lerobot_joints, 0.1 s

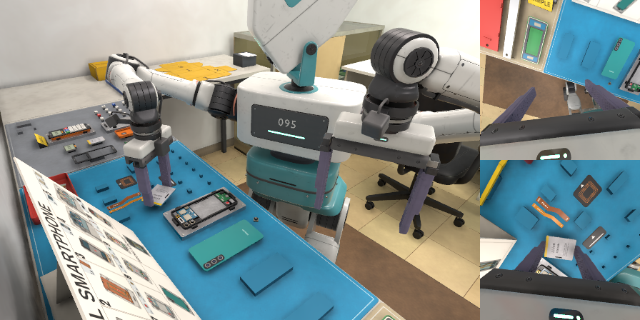R joints 129 62 -112 121 -68 92 -40, 366 -267 35, 0 0 -100, -99 -10 0, 74. L joints 130 45 -95 99 -58 107 -122, 393 213 171, 0 0 -100, 0 -100 0, 128. Torso joints 208. Base. Camera 840 198 514, -77 -37 -52, -44 90 0
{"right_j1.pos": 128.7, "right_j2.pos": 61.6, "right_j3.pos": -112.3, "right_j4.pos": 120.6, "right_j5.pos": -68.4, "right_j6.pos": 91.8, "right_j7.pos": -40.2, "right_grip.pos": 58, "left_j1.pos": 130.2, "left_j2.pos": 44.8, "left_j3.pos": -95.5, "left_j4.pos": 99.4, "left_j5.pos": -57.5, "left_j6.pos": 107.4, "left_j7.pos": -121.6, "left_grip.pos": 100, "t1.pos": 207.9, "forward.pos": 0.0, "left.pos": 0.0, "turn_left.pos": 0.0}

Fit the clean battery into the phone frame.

{"right_j1.pos": 130.1, "right_j2.pos": 58.0, "right_j3.pos": -111.8, "right_j4.pos": 120.9, "right_j5.pos": -65.7, "right_j6.pos": 90.8, "right_j7.pos": -31.5, "right_grip.pos": 50, "left_j1.pos": 130.1, "left_j2.pos": 44.9, "left_j3.pos": -95.5, "left_j4.pos": 99.5, "left_j5.pos": -57.5, "left_j6.pos": 107.3, "left_j7.pos": -121.6, "left_grip.pos": 100, "t1.pos": 208.5, "forward.pos": 0.0, "left.pos": 0.0, "turn_left.pos": 0.0}
